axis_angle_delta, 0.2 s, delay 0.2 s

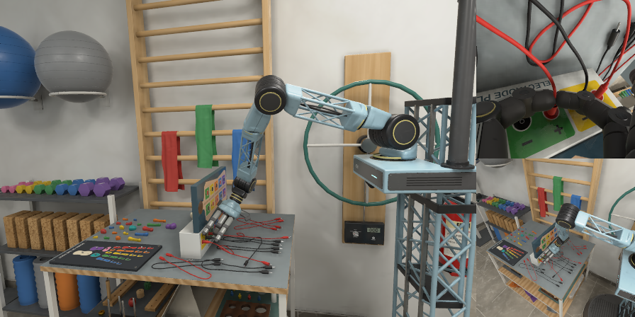R 785 -48 857, 48 37 -79, -1 91 42, 0, tips 0 -12 156, 30 103 173, 0 9 159, -30 101 174. Camera 542 1210 1394, 10 -98 -15, -99 -10 -4

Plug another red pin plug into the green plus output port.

position: -0.2 0.0 0.2; rotation: 0.23 -0.73 0.65 0.3; thumb: 0.0 1.8 -1.2; index: 0.0 -0.7 0.3; middle: 0.0 -3.0 -2.2; ring: 0.0 -0.2 0.1
